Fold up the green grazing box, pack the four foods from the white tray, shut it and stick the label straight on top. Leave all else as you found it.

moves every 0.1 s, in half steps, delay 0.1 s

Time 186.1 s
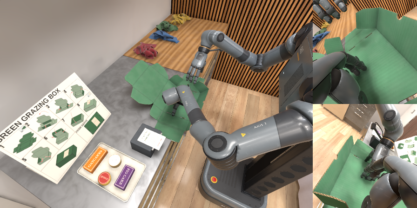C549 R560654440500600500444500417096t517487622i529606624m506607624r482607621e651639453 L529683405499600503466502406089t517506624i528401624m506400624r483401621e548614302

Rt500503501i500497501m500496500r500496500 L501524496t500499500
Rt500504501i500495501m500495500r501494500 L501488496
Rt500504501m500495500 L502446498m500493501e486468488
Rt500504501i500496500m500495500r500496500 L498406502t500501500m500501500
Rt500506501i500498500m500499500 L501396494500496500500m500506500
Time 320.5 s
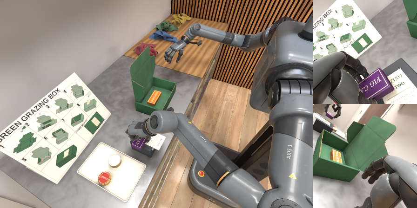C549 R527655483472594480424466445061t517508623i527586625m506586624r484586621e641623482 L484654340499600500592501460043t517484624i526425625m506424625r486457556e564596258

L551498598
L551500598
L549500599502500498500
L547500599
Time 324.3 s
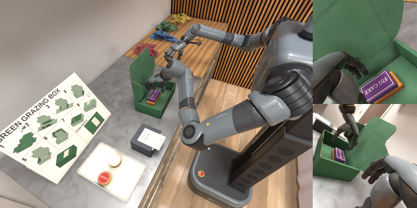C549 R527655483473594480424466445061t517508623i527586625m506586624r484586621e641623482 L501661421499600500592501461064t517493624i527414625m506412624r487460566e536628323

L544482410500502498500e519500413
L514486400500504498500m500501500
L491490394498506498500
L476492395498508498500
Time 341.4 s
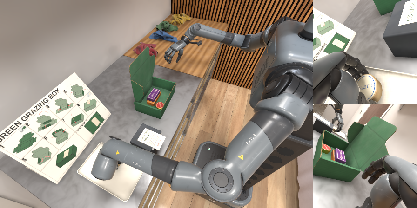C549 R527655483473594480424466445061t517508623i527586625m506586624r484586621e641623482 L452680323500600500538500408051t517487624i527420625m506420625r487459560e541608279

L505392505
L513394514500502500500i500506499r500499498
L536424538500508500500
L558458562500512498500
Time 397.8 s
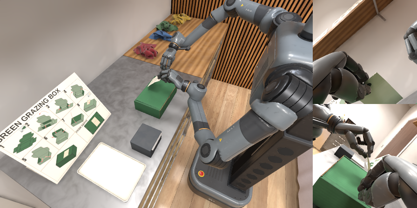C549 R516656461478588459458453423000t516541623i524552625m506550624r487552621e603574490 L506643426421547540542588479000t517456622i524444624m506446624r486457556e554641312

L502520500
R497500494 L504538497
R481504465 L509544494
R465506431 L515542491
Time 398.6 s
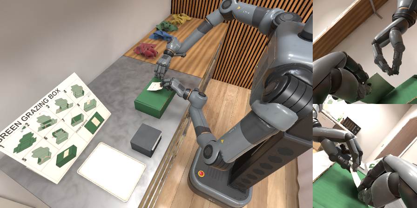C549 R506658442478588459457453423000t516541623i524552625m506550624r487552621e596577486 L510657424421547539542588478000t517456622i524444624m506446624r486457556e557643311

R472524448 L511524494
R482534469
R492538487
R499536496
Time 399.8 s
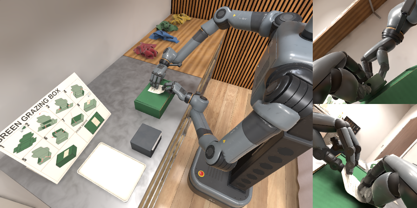C549 R500667432475587458458451424000t516549620i524554625m506552624r487552621e589586480 L512662423421547540542588478000t516456622i524445624m506446624r486457556e558643311

Ri498479490 L496492503t500501500i500499500m500499500
R504538497 L496490503t500501500i500498500m500498500
L494492503t500500499i500497500m500497500
L494494503t500500499i500497500m500497500
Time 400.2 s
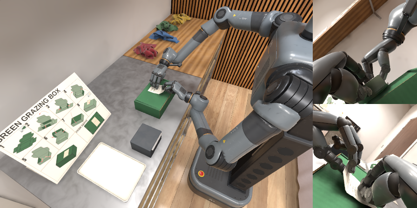C549 R500667432475587458458451424000t516549620i524554625m506552624r487552621e589586480 L512661423421547540542588478000t516461624i524444624m506445624r486457556e558643311

Rt505521489 L496494503t501504499i501494500m500494500r500501502
L508494497t501509500i501491501m500492501r500501505
L519496490t502510499i501494501r500503507
L526496485t501506499r500502507
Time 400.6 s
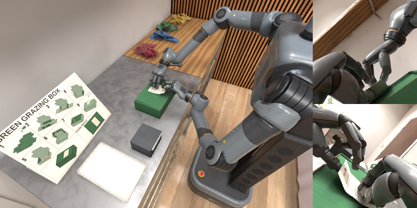C549 R500667432475587458458451424000t516549620i524554625m506552624r487552621e589586480 L513660423421547540542588478019t517472624i525436624m506437624r487458560e558643311

L535494481t501502498r500501505
L544492474t500499498m500499500r500500503
L547490471t500498498e515498469
L537492479t499497498r500500501
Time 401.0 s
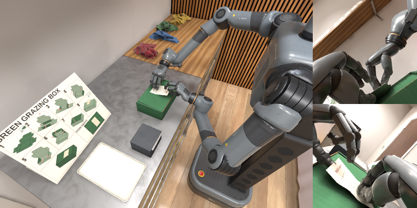C549 R500667431476587457459451423000t516550620i524554625m506553623r487552621e589586480 L518659419421546540541589479025t518476624i525435625m506435625r487460566e560643307

hold
Lt498496499
Lt498496499
Lt498496499
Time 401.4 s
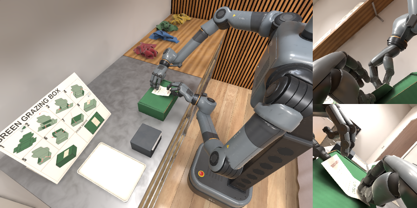C549 R500667431476587457459451423000t516550620i524554625m506553624r487552621e589586480 L520658417421546540541589479023t517474623i525435625m506435625r487460566e561643305

R499542508 L506500499497500496500t499498500
R501546508 L498504500497500494500t500500501
R501546508 L496504503496500491500
L498506500494500489500t501500501
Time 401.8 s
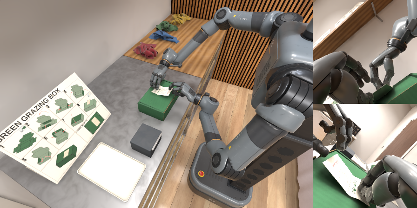C549 R500667431475587457459450423000t516551620i524554625m506554624r487552621e588587479 L523658416422548540543588478021t516472623i525435625m506435625r487460566e562643304

L502504500492500487500
L502504498492500487500
L502504500494500487500
L500504500494500487500
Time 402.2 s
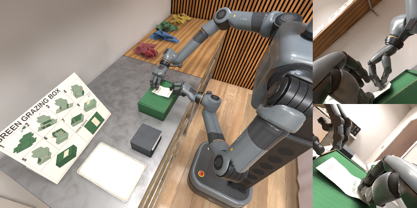C549 R500667431475587457459450423000t516551620i524554625m506554624r487552621e588587479 L525658415427558537551582473021t517472624i525435625m506435625r487460566e564643302

L496504503496500491500
R501546508505502493500 L494504503
hold
hold
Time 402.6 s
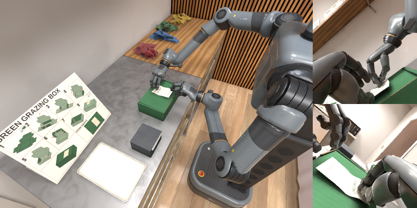C549 R500667431474587458459450423000t516551620i524554625m506554624r487552621e589587479 L526658415430561536554579472021t517472624i525435625m506435625r487460566e565643301

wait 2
L491506504
L487508506
L485508507
L487506506
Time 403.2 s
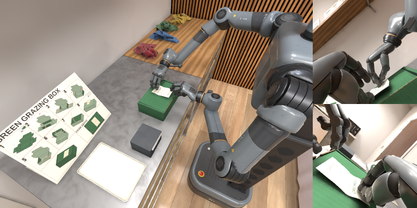C549 R500667431474587458459450423000t516551620i524554625m506554624r487552621e589587479 L525659415429561536554579472021t517472624i525435625m506435625r487460566e565643301

hold
hold
R499542508 L491502498
R501526506 L482496467t500506500i501494500m500494500
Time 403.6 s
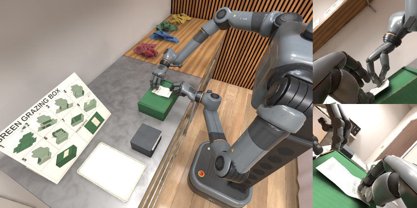C549 R500667431474587458459451423000t516551620i524554625m506554624r487552621e589587479 L525659415429561536554579472021t517472624i525435625m506435625r487460566e565643302

R501506504 L471488430500504498500t500511500i501488500m500489500
R506486499 L468482412500506500500t500516500i502484500m500484500e481440406
R515472491 L467478410500506500500t500516500i501484500m500484500
R538472477t505521488 L466476413498506498500
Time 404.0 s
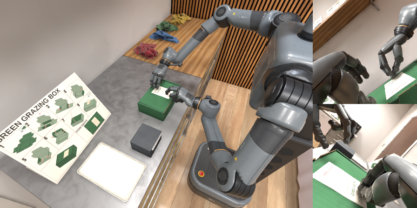C549 R501665431477588459457453423000t516549620i524554625m506552625r487552621e590584481 L519656400431562538554579470046t517484624i526422625m506421625r487460566e563636288

R561488466 L458476416498508498500
R568500463 L443476423497510496500e475398429
R561508464 L432478431497510494500e471392442
R537520479 L427478434497510494500e476390456
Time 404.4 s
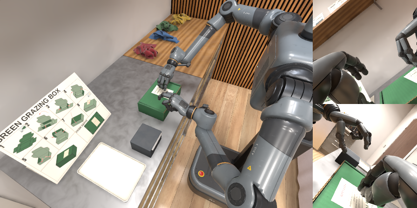C549 R514663423477588460457453423000t516549620i524553625m506552625r487552621e599580488 L508650382436565542554576464062t517492624i527414625m506414625r487460566e557611268

R513532494t504516493i499483493m500492496 L427478434495512495500
R502538500t502508496i499488496m500495498 L427476434495512493500
R502536498t501500499i499493498m500497499 L432478439495510493500
R502532502 L457486463
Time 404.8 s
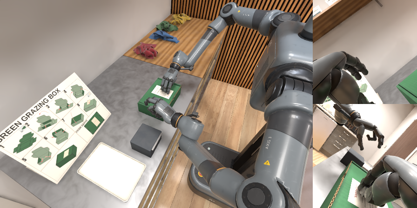C549 R516667422476588459457452423000t516549621i524554626m506551624r487552621e600583488 L495646369443569545554573457062t517492624i527414625m506414625r487460566e555592262

Rt503512494i499485494m500494498
Rt504522488i498479490m500491496 L492504501
hold
R500530502501502496500t505522489m500490496
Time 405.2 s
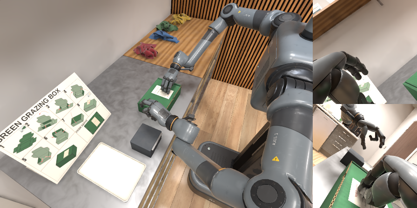C549 R516667422475588459458452423000t515549620i524552625m506552623r487552621e600584488 L491644366444569545554572456062t517492624i527414625m506414625r487460566e554585261

hold
hold
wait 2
L496502501
L498502500
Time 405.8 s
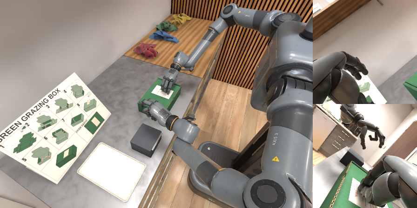C549 R516667422475587459458451423000t516550620i524553625m506552623r487552621e600585488 L492644366444569545554572456062t517492624i527414625m506414625r487460566e554585261

L498502500
hold
hold
R501490504m500490496e496476501
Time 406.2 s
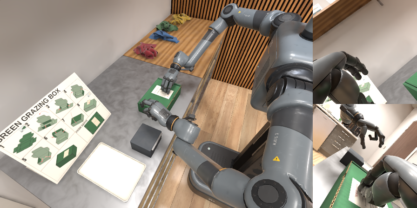C549 R516667422475587459458451423000t516550620i524553625m506552623r487552621e600585488 L492644366443569545554572456062t517492624i527414625m506414625r487460566e554585261

R504456509t503508496i499491496m500499500r499507501
R514434534501506496500t501482503i501512500m500515501r498517501
R534438565505510495500t499466504i502525500m500529502r498526500
R544450583505514495500t499468504i502522500m500524501r498520499
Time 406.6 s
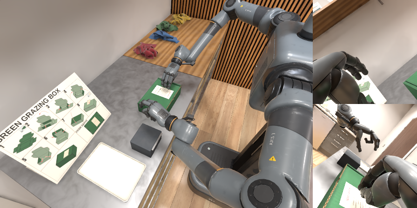C549 R518658427476589461454454424000t516544621i524558625m506559625r486563622e603577490 L491645366444570545554572456062t517492624i527414625m506414625r487460566e555585261

R546462593505516495500t501476501i502518499m500513499r499511499
R544468596505514495500i501508499m500506498r499506499
R544468596505514495500
R546468593505514495500t500498500
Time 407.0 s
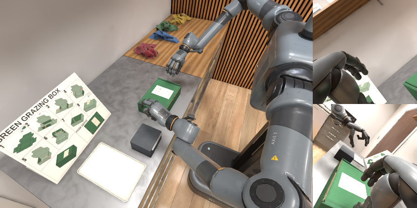C549 R528650447475591468444459428049t517514624i527580625m506580624r485579621e619566495 L491645366444569545554572456062t517492624i527414625m506414625r487460566e554585261

R543470588505514495500
R529482556
R510496521
hold
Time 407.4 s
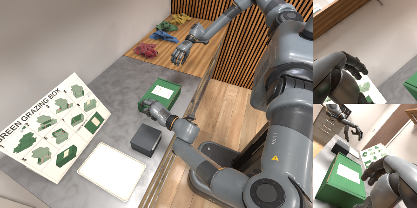C549 R536645462474593472438462432052t517512624i527581625m506581624r484581621e632559496 L492644366444569545554572456062t517492624i527414625m506414625r487460566e554585261

hold
R500500498500502500500
R502500500
hold
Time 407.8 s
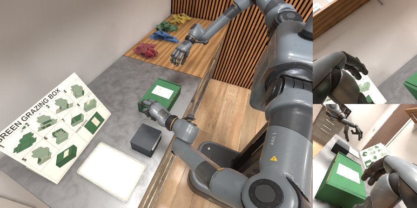C549 R535645462475593472437462432052t517513624i527581625m506581624r484581621e632559496 L491645366444569545554572456062t517492624i527414625m506414625r487460566e554585261

hold
hold
hold
hold
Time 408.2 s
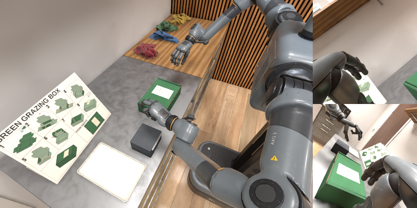C549 R535645462474593472437462432052t517513624i527581625m506581624r484581621e632559496 L491645366444569545554572456062t517492624i527414625m506414625r487460566e554585261

hold
hold
hold
hold
